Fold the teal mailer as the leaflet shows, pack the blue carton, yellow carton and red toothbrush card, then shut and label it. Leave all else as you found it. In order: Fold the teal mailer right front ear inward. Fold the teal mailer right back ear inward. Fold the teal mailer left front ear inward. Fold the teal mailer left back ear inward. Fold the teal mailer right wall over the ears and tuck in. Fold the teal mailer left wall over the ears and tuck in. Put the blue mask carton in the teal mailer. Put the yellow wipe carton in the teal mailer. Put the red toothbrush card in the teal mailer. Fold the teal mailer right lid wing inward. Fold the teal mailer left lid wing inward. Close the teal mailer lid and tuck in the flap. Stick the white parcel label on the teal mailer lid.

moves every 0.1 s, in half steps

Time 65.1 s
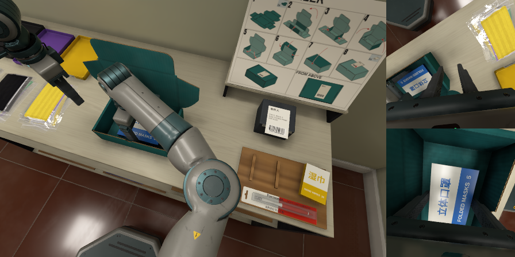C564 R454654323500600500473500404111e509589258 L406620334500600500421500562039e331555293

hold
R501498498500500500500
hold
hold
R499450497
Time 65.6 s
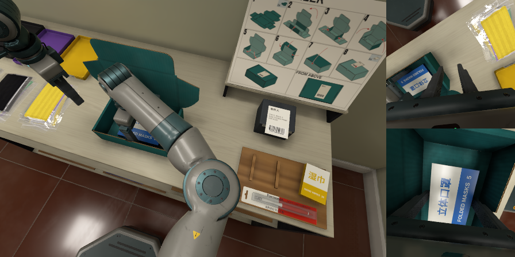C564 R454654323500600500473500404118e509589258 L406620334500600500421500562039e331555293

R500402496
R498362495
R503354491e489420496
R528376483e509430486
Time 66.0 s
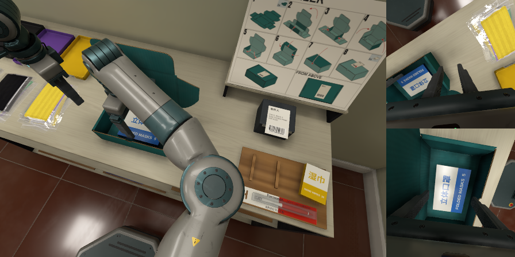C564 R454634323500600500473500404118e508580258 L406620334500600500421500562039e331555293

R561408474500502500503
R598446462500504500500
R624472453500506500500
R639488447
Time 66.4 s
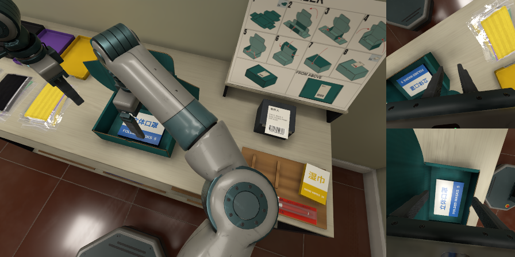C564 R469626318500600501472501404121e518574252 L406620334500600500421500562039e331555293

R644494445498506499503e606506428
R647498444e600506426
R647498444498506499500e594508424
R647500444e589510422
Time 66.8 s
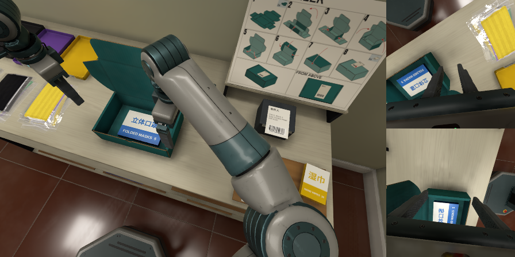C564 R492625309500600500469500405124e535575240 L406620334500600500421500562039e331555293

R646500446500506500500
R646502446
R646502446500506500500
R646502446
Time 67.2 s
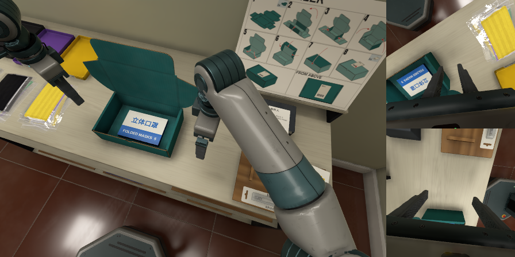C564 R512626302500600501467501406124e548577227 L406620334500600500421500562039e331555293

R646502446498506499500e557510421
R644502445e551508425
R644502445498506499500e546506423
R644502445e540510432
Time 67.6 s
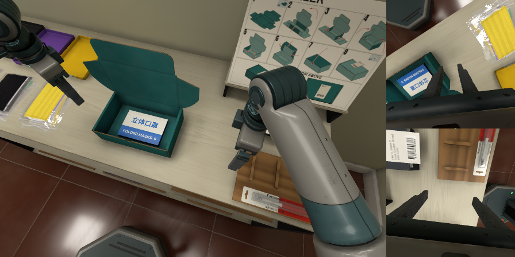C564 R538627293499600500464500407124e557578214 L406620333500600500421500562039e331555293

R646502446501506498500e536506432
R646502446501506498500
R646502446501506498500
R644502445
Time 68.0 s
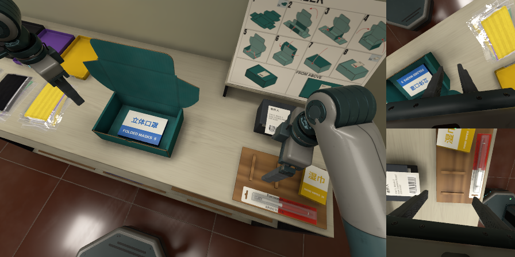C564 R559627286500600500461500408124e563579203 L407620333500600500421500562039e331556293

R644502445501504498500
R644502445501506498500
R644502447e510500474
R634508450499506497500e505498487
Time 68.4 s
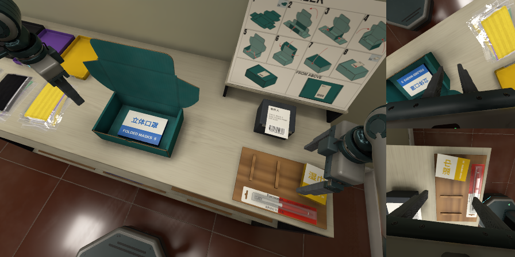C564 R584628277499600500459500409124e566581196 L407620333500600500421500562039e331556293

R619522455e503502493
R588556465
R558586477501502498500
R530576488
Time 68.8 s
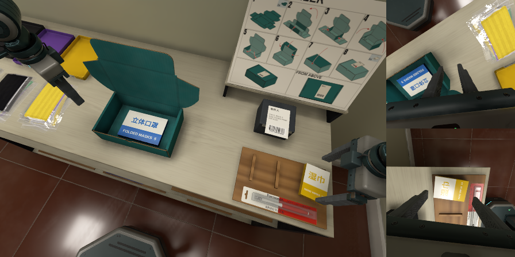C564 R598637272499600500457500410124e567583194 L407620333500600500421500562039e331555293

R513548494
hold
hold
hold
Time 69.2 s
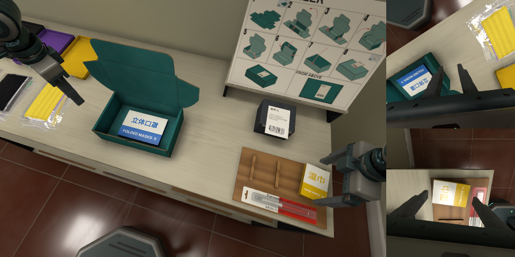C564 R600641272500600500457500410124e568586193 L406620333500600500421500562039e331555293

hold
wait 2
R496494499
R494494500
hold
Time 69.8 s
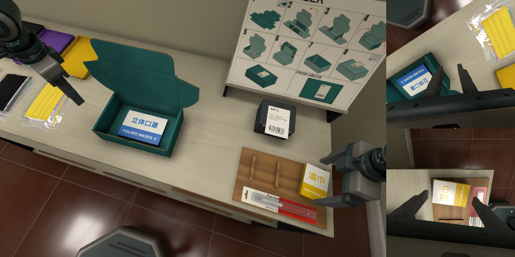C564 R599641272500600500457500410124e568586193 L407620333500600500421500562039e331555293

hold
hold
hold
R497510497
R497524497
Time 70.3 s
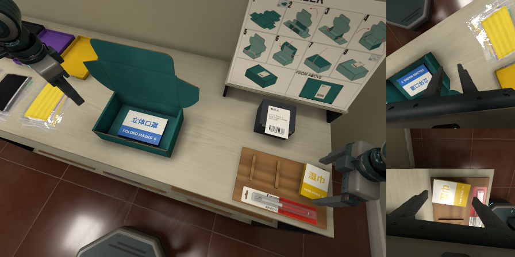C564 R599641272500600500457500410124e568586193 L407620333500600500421500562039e331555293

R498540495
R497546497
R497542497
R497530497
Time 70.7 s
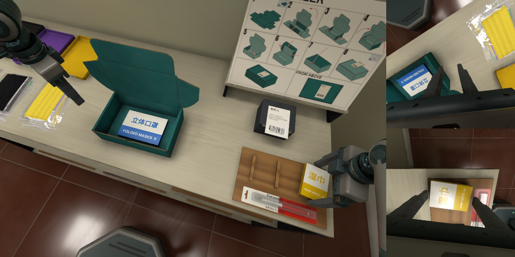C564 R599649271500600500457500410124e568589192 L407620333500600500421500562039e331555293

R497518497
hold
hold
hold
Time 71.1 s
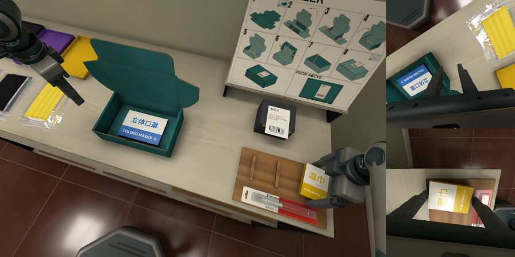C564 R599651271500600500457500410124e568590191 L407620333500600500421500562039e331555293

R498496499500500500497
hold
R498496499500500500497
hold
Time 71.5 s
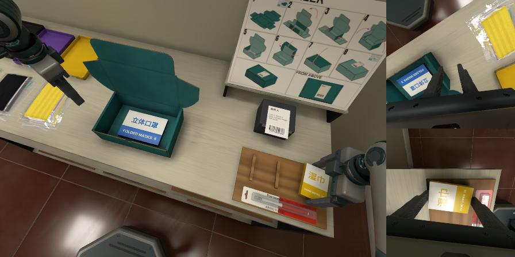C564 R599651271500600500457500410118e568590192 L407620333500600500421500562039e331555293

R496496499500500500497
hold
R496498499500500500497
hold
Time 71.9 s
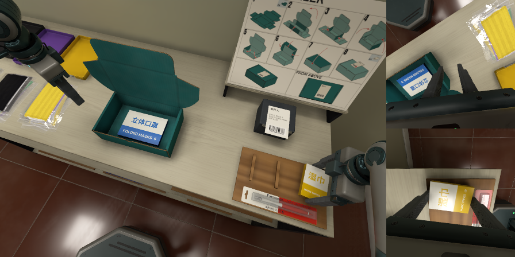C564 R599651271500600500457500410112e568590192 L407620333500600500421500562039e331555293

R498498499500500500497
hold
R499496497500500500497
hold
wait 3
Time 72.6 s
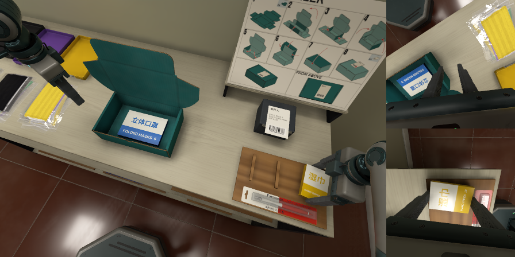C564 R599651271499600500457500410109e568590192 L407620333500600500421500562039e331555293

R496460499
R496426499
R491400501501500498500e494456517
R482396504
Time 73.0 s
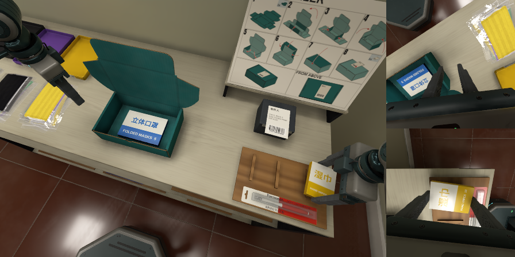C564 R599641271500600500457500410109e568587192 L407620333500600500421500562039e331555293

R456412514
R427432524500498500500
R396456534500496500500
R374474540
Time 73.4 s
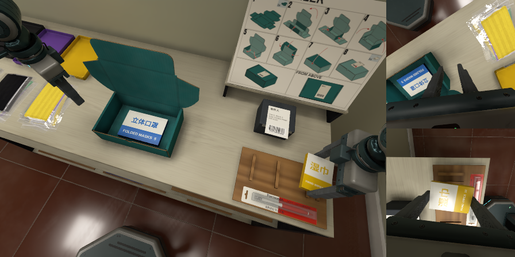C564 R588631275500600500458501409109e567582194 L407620334500600500421500562039e331555293

R360484544500494500500e488494532
R355490544e485492539
R353490545499494502500
R352492547499494502500
